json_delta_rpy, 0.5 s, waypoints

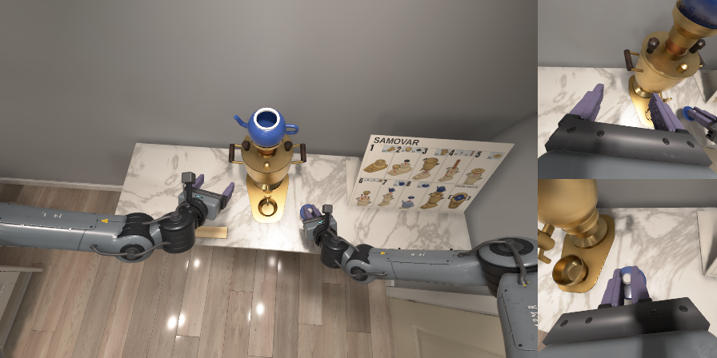R 437 -119 74, 70 22 -68, 31 -95 0, 17. L 443 171 256, 75 -14 -64, -19 -98 0, 80. Base. Head 5 69. Camera 216 4 916, 36 3 -93, 8 -100 0

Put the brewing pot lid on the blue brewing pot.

{"right": {"position": {"x": 48.6, "y": 33.2, "z": 171.3}, "rotation": {"roll": 0.0, "pitch": -0.2, "yaw": 3.4}, "grip": 0.00}, "left": {"position": {"x": -0.1, "y": -0.2, "z": -0.1}, "rotation": {"roll": -0.1, "pitch": 0.0, "yaw": 0.0}}, "base": {"forward": 0.0, "left": 0.1, "turn_left": 0.0}, "head": {"pan": -0.1, "tilt": 0.0}}
